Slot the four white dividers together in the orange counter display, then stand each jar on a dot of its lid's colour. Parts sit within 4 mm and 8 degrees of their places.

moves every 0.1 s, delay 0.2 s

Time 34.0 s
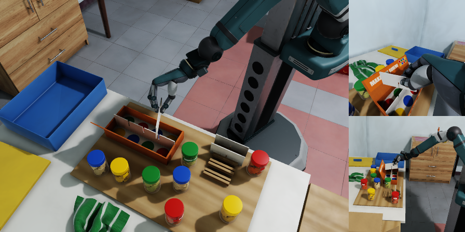C552 R489668387480578441403492523000t515540624i522552625m504554624e593580444

B555498465
B551498468
B547498469
B543498472
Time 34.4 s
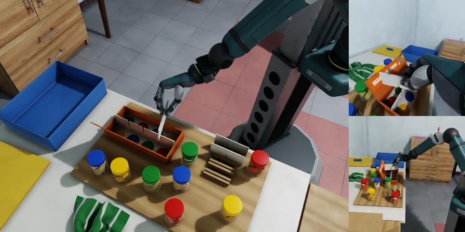C552 R493668384472578444407493536000t515540624i522552625m504554624e603580428

B539498476
B535499479
R500500500 B530499483
B525499486
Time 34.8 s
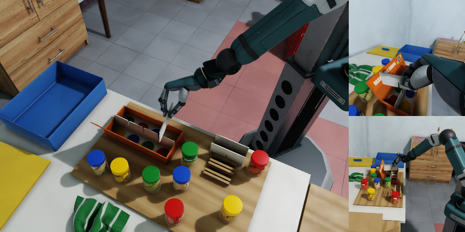C552 R496668383467578447411492544000t515540624i522552625m504554624e609580415

R500500500 B521499489
B516499493
B511500495
B505500497
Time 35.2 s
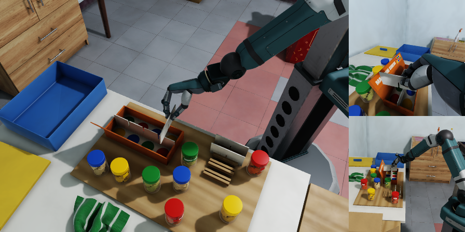C552 R497668380465578449413493549000t515540624i522552625m504554624e613580407

hold
hold
hold
hold
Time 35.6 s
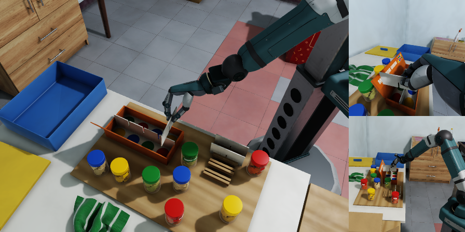C552 R498668379465578449413493549000t515540624i522552625m504554624e614580404

Rt502509497i499494497m500497499
hold
hold
hold
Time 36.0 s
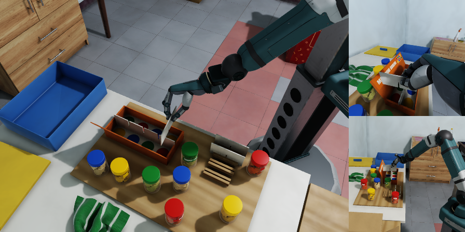C552 R498668380464578449413493549000t515540624i522552625m504555624e614580404

R496506503499501500500
R491512507498503499500
R486518511497504498500
R484521514497505498500
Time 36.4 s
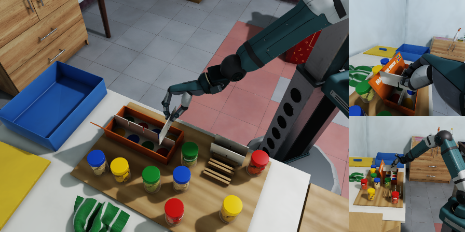C552 R497669380464578449414493550000t515540624i522552625m504554625e613581405

R486519513497504499500
R490514509498503499500
R495509505
R499506502
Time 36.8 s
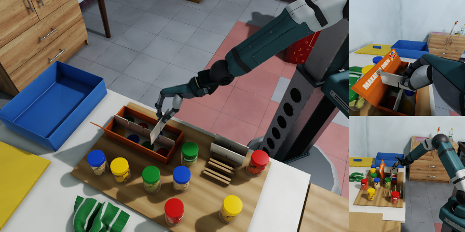C552 R490678385463577448417498556000t515540624i522552625m504554625e606587406

R500503501
R500502501
hold
R500501500
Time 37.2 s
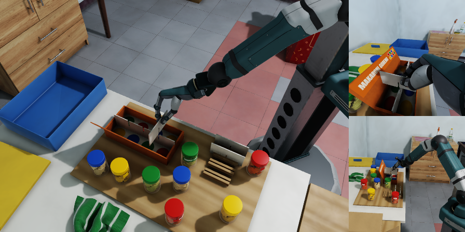C552 R490681386463577448418498557000t515540624i522552625m504554625e604589406

hold
hold
hold
R500502501501499500500
R500505501502499499500
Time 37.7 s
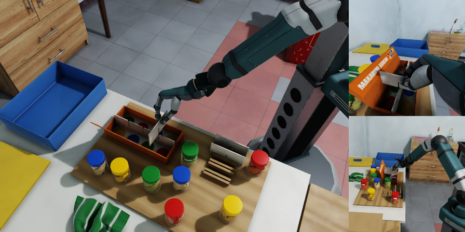C552 R490681386463577448418498557000t515540624i522552625m504554625e604589406

R500509500502499499500
R499512500
R499514500
R500515500
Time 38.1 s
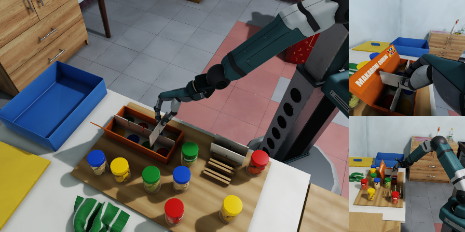C552 R490684386464578449417498555000t515540624i522552625m504554625e603591406

R500517500
R500517500
R501518500
R500516500
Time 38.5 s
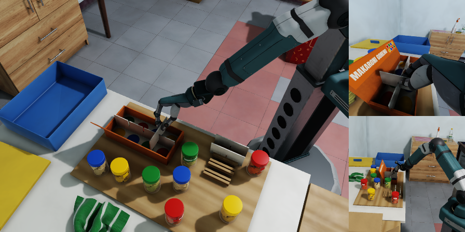C552 R489690386464578449417498555000t515540624i522552625m504554625e600594406

R500513500
R500509500
hold
hold
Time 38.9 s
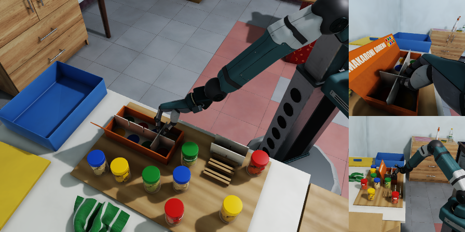C552 R489698386464578449417498555000t515540624i522552625m504554625e597598405

hold
Rt501507498i499495499
R500499500t500502500i500498500m500499500
Rt500499500i500501500m500501500
R500498500t500497500i500503500m500503500
R500490500t500495500i500505500m500505500
